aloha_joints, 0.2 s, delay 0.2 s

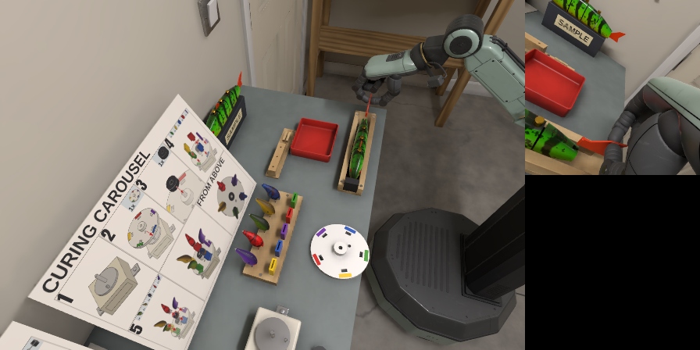R joints 9 -14 136 1 -78 1, 480 -36 71, 13 1 -99, 98 -15 13, 0, tips 22 45 128, 25 63 131, 8 52 83, -13 50 74. Torso joints 723. Base. Camera 507 693 669, 24 -55 -80, -94 -32 -6
[0.156, -0.238, 2.370, 0.025, -1.358, 0.012, 0.00, 0.022, 0.045, 0.128, 0.025, 0.063, 0.131, 0.008, 0.052, 0.083, -0.013, 0.050, 0.074, 0.723, 0.000, 0.000, 0.000]

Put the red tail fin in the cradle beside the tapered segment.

[0.170, -0.241, 2.346, 0.045, -1.342, 0.007, 0.00, 0.022, 0.047, 0.128, 0.025, 0.061, 0.130, 0.008, 0.052, 0.082, -0.013, 0.050, 0.073, 0.723, 0.000, 0.000, 0.000]
